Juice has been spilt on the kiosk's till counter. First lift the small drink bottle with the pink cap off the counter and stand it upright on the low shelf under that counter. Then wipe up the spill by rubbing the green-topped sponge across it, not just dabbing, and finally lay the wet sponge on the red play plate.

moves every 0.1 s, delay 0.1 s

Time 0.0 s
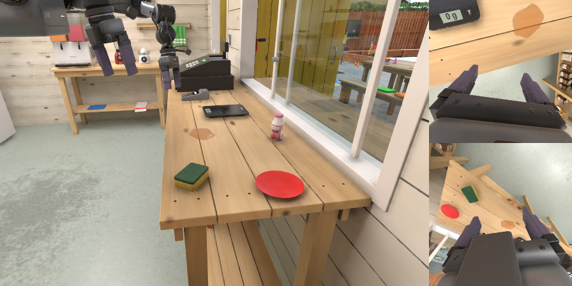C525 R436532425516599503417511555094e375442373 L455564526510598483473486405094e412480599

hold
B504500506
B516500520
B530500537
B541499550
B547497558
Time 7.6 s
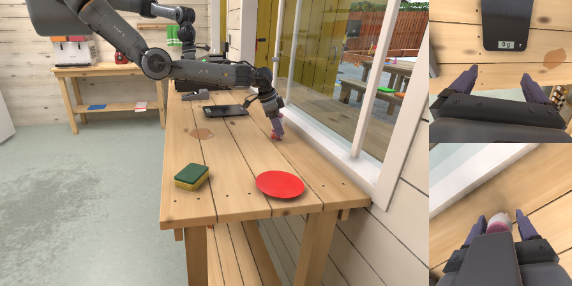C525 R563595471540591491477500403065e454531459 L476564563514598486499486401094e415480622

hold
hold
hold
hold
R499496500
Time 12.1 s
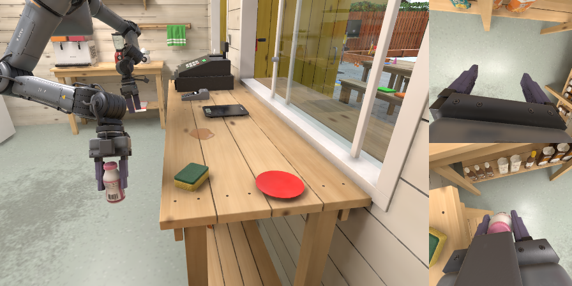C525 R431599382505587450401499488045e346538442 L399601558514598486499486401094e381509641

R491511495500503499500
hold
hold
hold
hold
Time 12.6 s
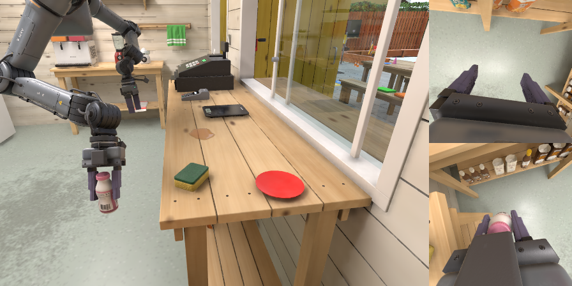C525 R428603380504586450400500492045e345538444 L399601558514598486499486401094e381509641

hold
R500501500 L500501500
R500503500e500503497 L500504499e503502499
R501507500e500508497 L500508500e503506499
R500511500e500513499 L500511500e501512500
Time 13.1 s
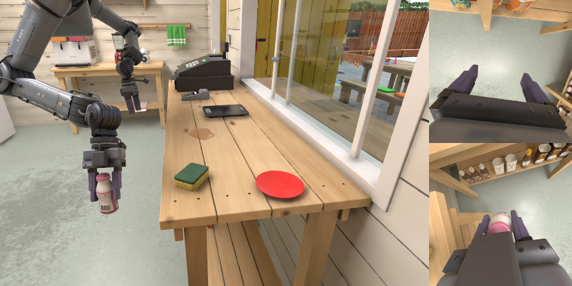C525 R428604380504587450400500492045e345538443 L399602558514598486499486401094e382510641

R500516500e501517500 L499515500e500516500
R499519500e501519500 L499519500e500519500
R500522500e501520499 L500523500e499522499
R500525500e501521499 L500526500e498523499
R500524500e501521499 L500525500e499522499
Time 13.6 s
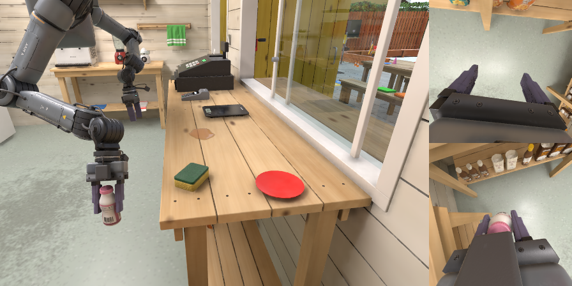C525 R428615380504587450400500492045e345548443 L399613558514598486499486401094e382519641

R500521500e501521500 L500521500e500521500
R500520500e501521500 L501520500e500521500
R500520500e501521500 L501521500e500521500
R500519500e500521500 L500520500e500520500
R500519500e500521500 L500519500e500520500
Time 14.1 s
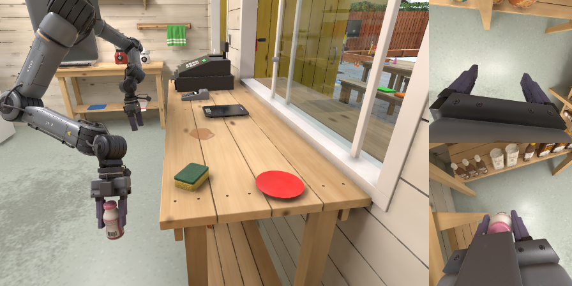C525 R428628380504586450400500492045e346559443 L399626558514598486499486401094e381531641

R500521500e500521500 L500520500e500521500
R500522500e501521500 L500522500e500522500
R500520500e500521500 L500521500e500521500
R500520500e500521500 L500520499e500521500
R500521500e500521500 L500521500e500521500
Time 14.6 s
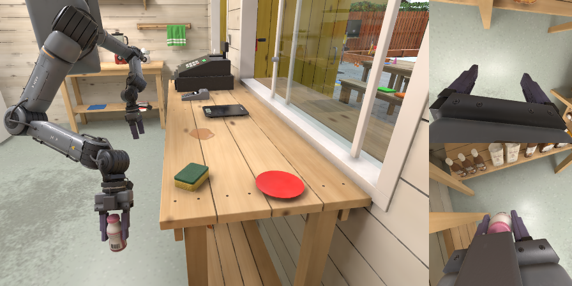C525 R428639380504586450400500492045e346571443 L399637558514598486499486401094e381543641

R500520500e500521500 L500521500e500521500
R500520500e500521499 L500520500e500520500
R500520500e500521500 L500521500e500521500
R500521500e500521500 L500521500e500521500
R500521500e501521500 L500521500e500521500
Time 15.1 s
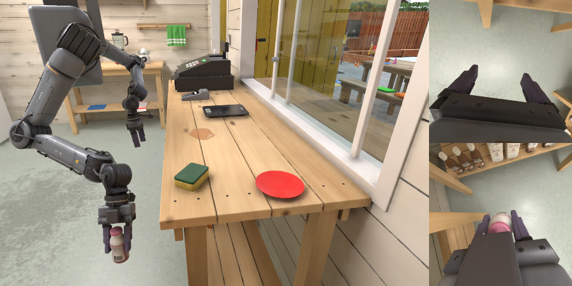C525 R428651380504586450400500492045e346583443 L399649558514598486499486401094e381555641

R500520500e500520500 L500520500e500520500
R500519500e500520500 L500519500e500520500
R500519500e500520500 L500520500e500520500
R500520500e500520500 L500521500e500520500
R500519500e500520500 L500519500e501520500
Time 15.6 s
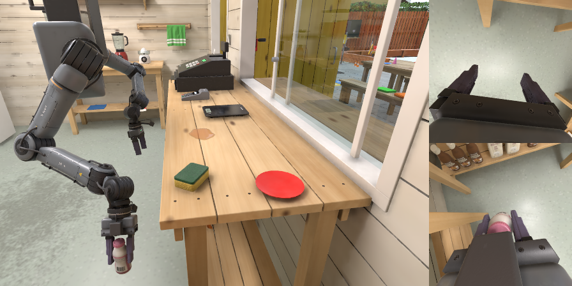C525 R428663380504586450400500492045e346595443 L399661558514598486499486401094e381566641

R500519500e500521500 L500519499e501521500
R500520500e500521500 L500521499e500521500
R500519500e500520500 L500519500e500520500
R500515500e500520500 L500515500e501518500
R500511500e500516500 L500512500e502514500
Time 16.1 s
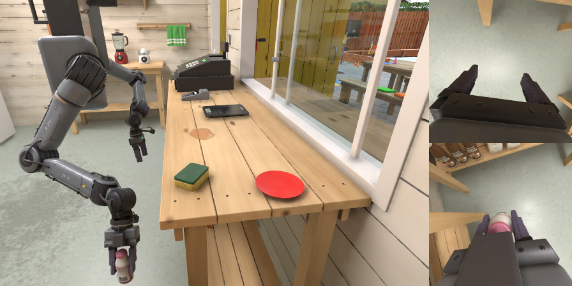C525 R428673380504586450400500492045e345606443 L399671558514598486499486401094e382577641

R500507500e500509500 L500508500e501508500
Re501503500
hold
hold
hold
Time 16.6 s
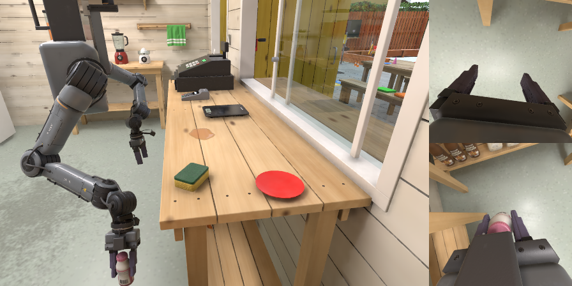C525 R428676380504586450400500492045e345611443 L399674558514598486499486401094e382581641

hold
R509508506500497500500
R519517512501493501500
R527524518501490501500
R533529523501487500500
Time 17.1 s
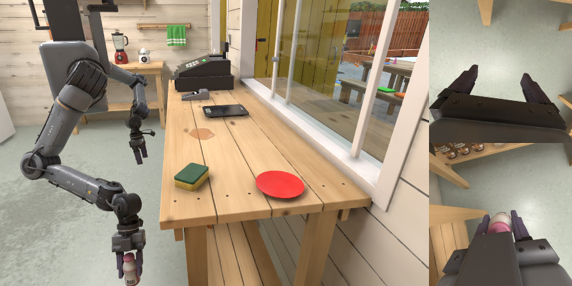C525 R434681383507587451401499485045e347611441 L399674558514598486499486401094e382581641

R536531525502486500500
R537532526502486501500
R537532526502486501500
R537532525502486500500e529511495
R536532525502486500500
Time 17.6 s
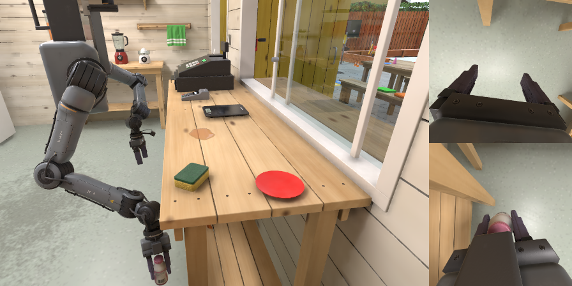C525 R454699397518588457409499460045e360617436 L399674558514598486499486401094e382581641

R536531525501486501500
R538530526502486501500
R540528526502486501500
R541525526502486500500
R543520525502486500500
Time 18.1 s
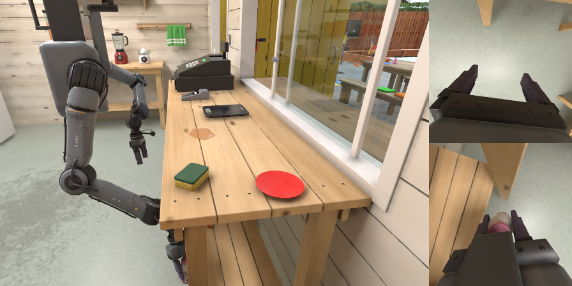C525 R475716411527590465423499436045e380623435 L399674558514598486499486401094e382581641

R546514523502486501500
R547509520501486501500
R540512515501490500500
R528518511501494500500
R514519506
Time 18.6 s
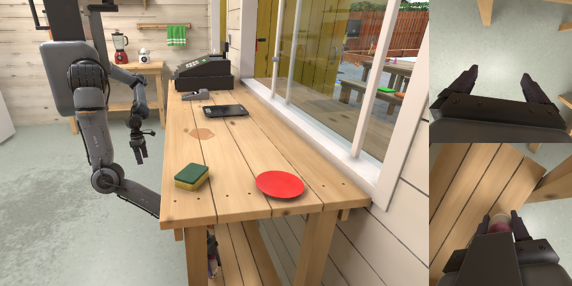C525 R499725421533591475439500421045e404624439 L399674558515598486499486401094e382581641

R505517503500499500500
R500510501500499500500
hold
hold
hold
